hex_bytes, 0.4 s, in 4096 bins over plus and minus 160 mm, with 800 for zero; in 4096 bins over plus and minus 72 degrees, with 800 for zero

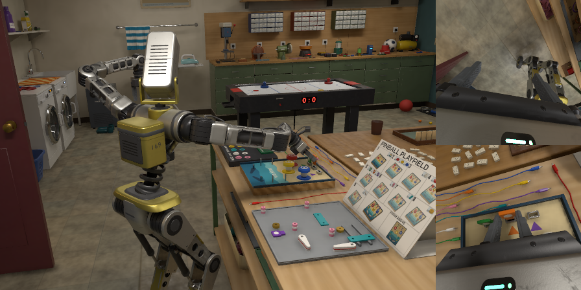R 435 646 1689, 70 71 10, 15 0 -99, 31. L -414 389 1955, 0 100 0, 76 0 -66, 110. Base. Camera 748, -1 32 95, 100 3 0

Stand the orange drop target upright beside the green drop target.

7957F886180E80280FCF7800800800800800800000800800800
